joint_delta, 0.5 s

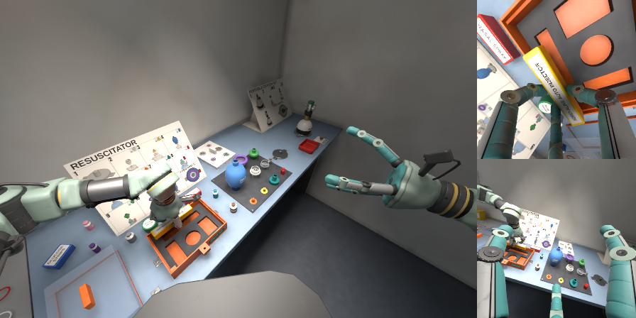R joints -9 49 45 144 -95 66 -104, 361 -268 366, 69 72 -7, 69 -68 -25, 142, tips 0 -82 147, 71 41 147, -71 41 147. L joints 79 37 -92 115 -150 112 -98, 469 184 72, 16 15 -98, -74 -63 -22, 33, tips 0 27 146, 20 -13 145, -19 -13 146. Torso joints 376. Base. Camera 110 -12 616, 77 -10 -63, -12 -99 0

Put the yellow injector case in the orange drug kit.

R500500501500501500499500 L481462483446495463509485t500495499i498502499m502502499 B500500500
